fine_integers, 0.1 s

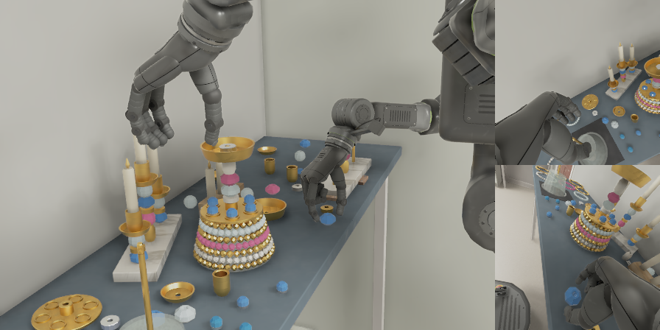R 304 -69 26, -16 12 -98, 62 78 0, 27, tips 15 17 124, 15 76 125, 6 44 74, -10 41 66, -21 40 59. L 327 435 336, 0 -20 -98, -100 0 -1, 47, tips 15 -16 124, 21 -78 126, 4 -78 125, -12 -78 122, -27 -80 109. Base. Camera -25 1019 518, 40 -86 -32, -91 -41 -5
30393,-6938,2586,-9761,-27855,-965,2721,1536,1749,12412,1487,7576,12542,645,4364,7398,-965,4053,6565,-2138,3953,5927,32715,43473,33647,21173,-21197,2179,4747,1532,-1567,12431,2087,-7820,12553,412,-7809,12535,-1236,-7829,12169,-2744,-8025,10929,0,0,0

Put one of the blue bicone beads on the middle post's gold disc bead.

30391,-6965,1761,-9780,-27866,-970,1610,1536,2649,12412,1487,7076,12542,646,4365,7409,-963,4026,6504,-2086,3959,5881,32707,43476,33640,21170,-21201,2169,4767,1542,-1549,12432,2085,-7837,12555,413,-7817,12533,-1238,-7812,12166,-2739,-8010,10930,-9,-13,1
